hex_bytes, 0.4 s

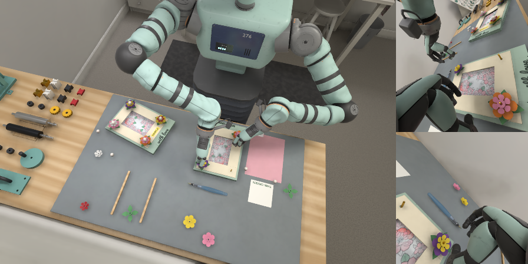R 49 819 324, 0 100 0, -26 0 -97, 22, tips 13 15 90, 14 63 92, 5 37 63. L 208 831 400, 0 100 0, 85 0 52, 25, tips 13 -12 91, 13 -63 92, 6 -37 61. Base. Camera 911, 3 88 47, 100 -4 0

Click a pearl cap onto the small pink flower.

800800800800800800BB48008008008008008008008008004A76D08E17F8813307BB280E7D5800800800800800800800800800800
